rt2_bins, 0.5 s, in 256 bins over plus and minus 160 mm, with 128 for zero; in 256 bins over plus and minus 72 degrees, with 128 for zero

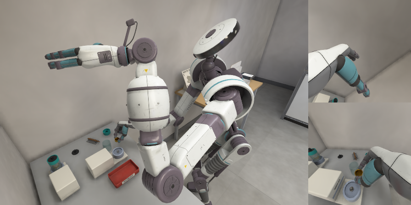R 684 86 121, 46 39 -80, 66 -76 1, 15, tips 22 33 153, 23 82 154, 9 56 79. L 693 345 767, 87 -47 -15, -48 -87 -7, 119, tips 21 14 152, 30 -130 154, 6 -130 154. Base. Camera 390 896 923, 4 -84 -53, -100 -3 -2

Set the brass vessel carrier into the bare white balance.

0 129 136 124 128 128 133 254 128 128 128 128 128 128 128 128 128 128 128 128 128 128 128 0 128 128 128 128 128 128 128 128 128 128 128 128
